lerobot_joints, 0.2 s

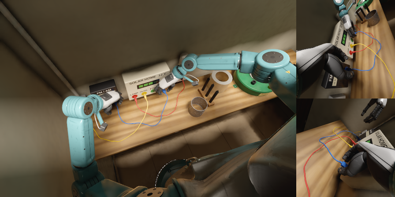R joints 88 11 -105 66 117 -40 -55, 522 41 120, 11 3 -99, -6 100 2, 33, tips 15 23 124, 21 71 126, 4 70 126. L joints 25 40 5 117 65 -96 -27, 448 307 226, 11 6 -99, -64 77 -2, 47, tips 15 -16 124, 21 -77 126, 4 -78 125. Torso joints 350. Base. Camera 118 229 821, 48 -11 -87, -27 -96 -3
{"right_j1.pos": 87.6, "right_j2.pos": 11.1, "right_j3.pos": -105.3, "right_j4.pos": 66.4, "right_j5.pos": 117.2, "right_j6.pos": -40.0, "right_j7.pos": -55.3, "right_grip.pos": 34, "right_thumb_x.pos": 15.2, "right_thumb_y.pos": 23.0, "right_thumb_z.pos": 124.4, "right_index_x.pos": 21.0, "right_index_y.pos": 70.5, "right_index_z.pos": 125.7, "right_middle_x.pos": 3.8, "right_middle_y.pos": 70.5, "right_middle_z.pos": 125.7, "left_j1.pos": 25.3, "left_j2.pos": 39.8, "left_j3.pos": 4.6, "left_j4.pos": 117.4, "left_j5.pos": 65.1, "left_j6.pos": -95.7, "left_j7.pos": -27.4, "left_grip.pos": 49, "left_thumb_x.pos": 14.7, "left_thumb_y.pos": -15.9, "left_thumb_z.pos": 124.3, "left_index_x.pos": 20.7, "left_index_y.pos": -77.0, "left_index_z.pos": 125.8, "left_middle_x.pos": 4.5, "left_middle_y.pos": -77.8, "left_middle_z.pos": 125.3, "t1.pos": 350.5, "forward.pos": 0.0, "left.pos": 0.0, "turn_left.pos": 0.0}

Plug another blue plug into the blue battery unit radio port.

{"right_j1.pos": 87.4, "right_j2.pos": 10.9, "right_j3.pos": -104.9, "right_j4.pos": 65.5, "right_j5.pos": 117.4, "right_j6.pos": -40.4, "right_j7.pos": -55.9, "right_grip.pos": 26, "right_thumb_x.pos": 15.2, "right_thumb_y.pos": 27.0, "right_thumb_z.pos": 124.4, "right_index_x.pos": 21.0, "right_index_y.pos": 65.5, "right_index_z.pos": 125.8, "right_middle_x.pos": 3.8, "right_middle_y.pos": 65.5, "right_middle_z.pos": 125.7, "left_j1.pos": 25.3, "left_j2.pos": 39.8, "left_j3.pos": 4.6, "left_j4.pos": 117.4, "left_j5.pos": 65.1, "left_j6.pos": -95.7, "left_j7.pos": -27.4, "left_grip.pos": 49, "left_thumb_x.pos": 14.7, "left_thumb_y.pos": -15.6, "left_thumb_z.pos": 124.5, "left_index_x.pos": 20.7, "left_index_y.pos": -77.2, "left_index_z.pos": 125.9, "left_middle_x.pos": 4.5, "left_middle_y.pos": -77.8, "left_middle_z.pos": 125.3, "t1.pos": 350.5, "forward.pos": 0.1, "left.pos": 0.0, "turn_left.pos": 0.0}
